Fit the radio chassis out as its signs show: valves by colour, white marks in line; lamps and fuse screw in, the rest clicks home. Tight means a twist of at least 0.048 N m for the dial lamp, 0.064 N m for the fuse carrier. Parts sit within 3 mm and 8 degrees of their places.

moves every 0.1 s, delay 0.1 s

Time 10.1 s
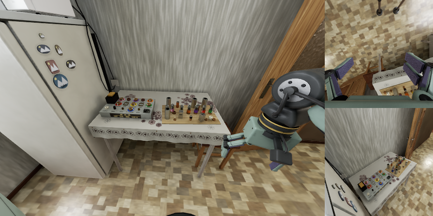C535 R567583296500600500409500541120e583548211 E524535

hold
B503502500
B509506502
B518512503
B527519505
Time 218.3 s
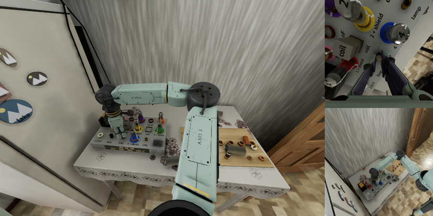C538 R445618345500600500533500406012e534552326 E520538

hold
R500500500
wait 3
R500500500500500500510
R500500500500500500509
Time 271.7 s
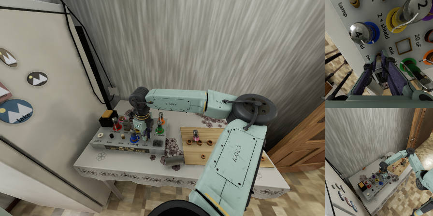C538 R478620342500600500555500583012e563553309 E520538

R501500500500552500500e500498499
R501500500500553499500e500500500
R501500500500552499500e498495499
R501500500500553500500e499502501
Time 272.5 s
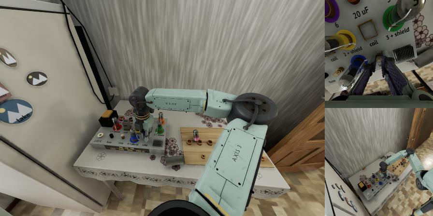C538 R478620342500600500584500445012e563552309 E520538

R501500500500538500500
R500500500500523500500
hold
hold
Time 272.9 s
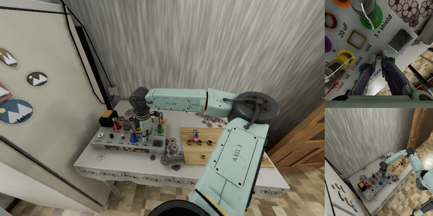C538 R478620342500600500550500414012e562551309 E520538

R501500500500500500510
R501500500500500500509
R500499500
hold
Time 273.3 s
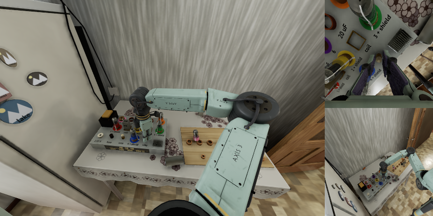C538 R479620342500600500550500413021e562551309 E520538

hold
R500495500e500506502
R500489500e501513504
R500480500e500506502
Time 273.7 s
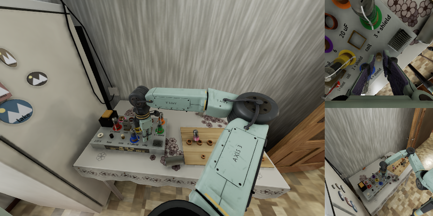C538 R479618342500600500550500414021e563552309 E520538

R502473499e500494497
R514471497500498499500
R530473495500496500511
R543480492500495500500
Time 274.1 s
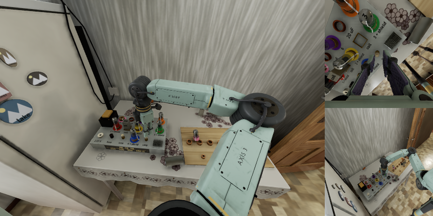C538 R483607341500600500552500415021e564551307 E520538

R549487491499495500500
R552492490499494500500e533512462
R552495491500494500500e530517463
R552498491500495499500
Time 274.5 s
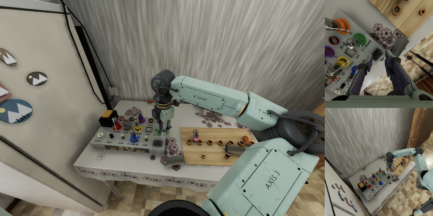C538 R504601337499600500559501419032e578553291 E520538

R553499491499495499500e523507457
R553501490499494499500e519499452
R552502490500494499500e515501454
R553503490500495499500e512497451
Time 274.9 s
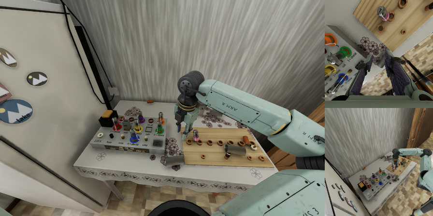C538 R527601333500600500565500424032e588557272 E520538

R552504491500495500500e508499456
R551505491500494500500e507507462
R552507491500494500500e503501463
R553509491500495499500e501499464
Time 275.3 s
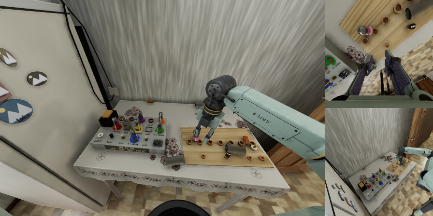C538 R549603328499600500572501430032e593559253 E520538

R552511490500495499500
R551515491500494499500
R549518491500494499500
R541521492500495499500
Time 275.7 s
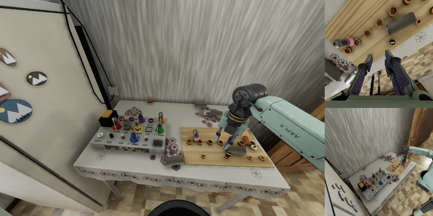C538 R572608324500600500577501436032e594562239 E520538

R532523494500495499500
R519523497500494499500
R509521499500494500500
R503514500500495500500
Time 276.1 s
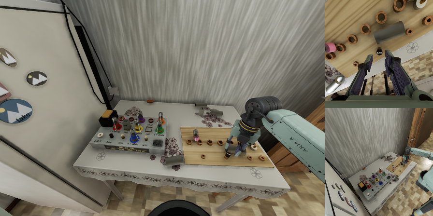C538 R584617322500600500582500442032e594569233 E520538

R501507500500497499500
R500503500500498499500
hold
R499500501
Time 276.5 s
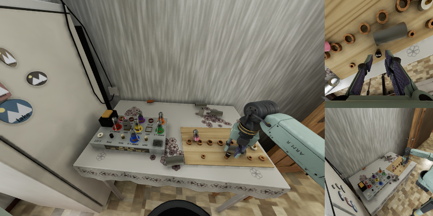C538 R585621321500600500585500447032e595571233 E520538

hold
hold
hold
R500505500
R499511499
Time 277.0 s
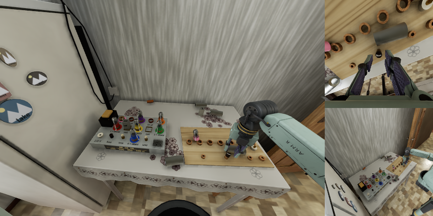C538 R584621322500600500585500447032e595571233 E520538

R498514499
R499514500
R500512500
R500509500
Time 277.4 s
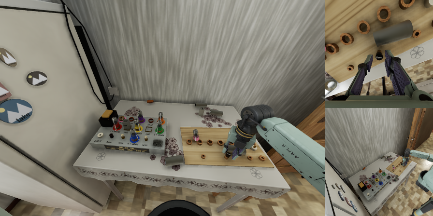C538 R584626322500600500585500447032e595573232 E520538

R500505500
hold
hold
R500500500500500500481
hold
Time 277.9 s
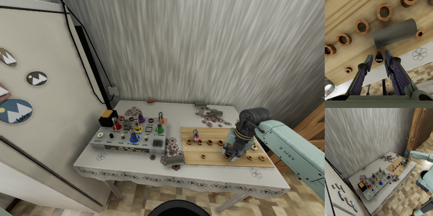C538 R584629322500600500585500447032e595575232 E520538

hold
hold
hold
hold
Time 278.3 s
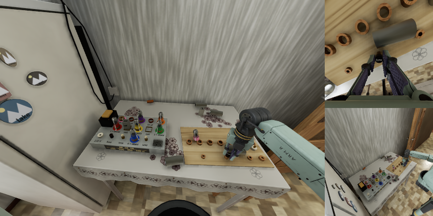C538 R584629322500600500585500447019e595575232 E520538

R500500500500500500493
hold
hold
hold
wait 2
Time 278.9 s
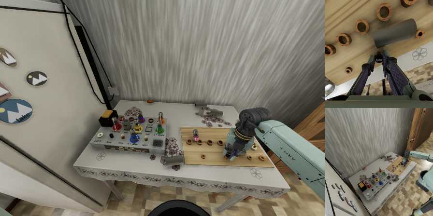C538 R584629322500600500585500447019e595575232 E520538

R500493500
R500486500
R498477500
R496472500500499500500
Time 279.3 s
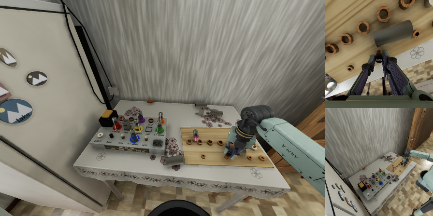C538 R584625322500600500585500447019e595573232 E520538

R491469501500495500500
R486469503500490500500
R480472503500485500500e497478506
R476475504500483501500e496475507
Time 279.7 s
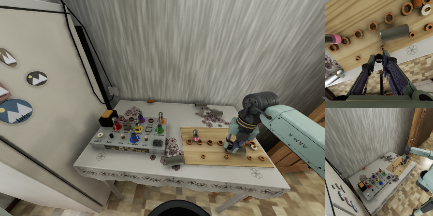C538 R579612322501600500590500456019e594567234 E520538

R473477504500481501500
R472481505500481500500
R470483505500480500500
R469484505499481500500
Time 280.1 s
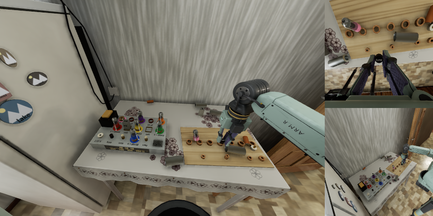C538 R567602324501600501599500483019e593559238 E520538

R469486505499481501500
R467487505500480501500
R468489505500481500500
R467489505500481500500
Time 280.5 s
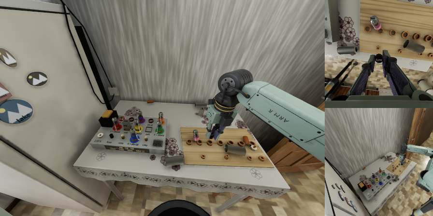C538 R553596327500600500599500513019e592556247 E520538

R466490506500481501500
R466491505500481501500
R466492505500481500500
R466493505500480500500
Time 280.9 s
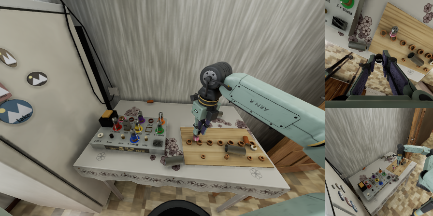C538 R540592329500600500593500537019e591554257 E520538

R466494506500480500500
R466495506500481501500
R466495505500482501500
R466495505500481500500
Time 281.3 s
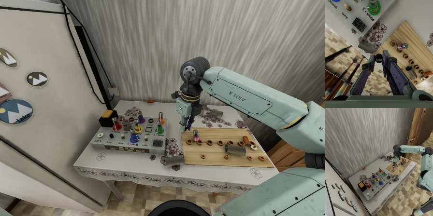C538 R525590331500600500577500563019e587552270 E520538

R465496506500481500500
R466497506500481501500
R466498505500481501500
R465498505500481500500
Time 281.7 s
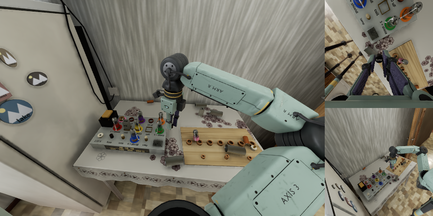C538 R508588334500600500553500585019e581550284 E520538

R465498506500481500500
R465499506500481501500
R465500506501480501500
R465500506501481500500
